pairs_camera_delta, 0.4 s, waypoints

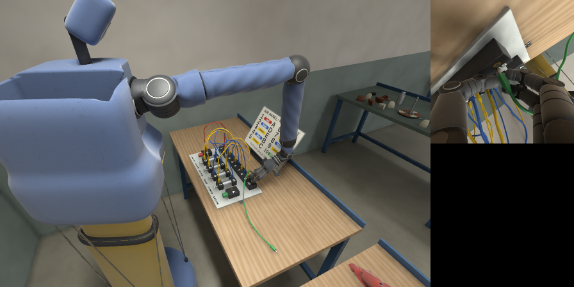R 214 213 1308, -79 60 16, -14 8 -99, 4, tips 0 -15 159, 15 13 162, -15 10 161. Base. Camera 1847, -2 -82 -57

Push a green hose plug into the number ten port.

position x=+67 y=-66 z=-111 rotation rx=+5.7 ry=+3.3 rz=-10.9 grip=-4 thumb thumb_x=+0 thumb_y=+1 thumb_z=+0 index index_x=+0 index_y=-5 index_z=-2 middle middle_x=+0 middle_y=-1 middle_z=-1 | base forward=+0 left=+0 turn_left=+0.0
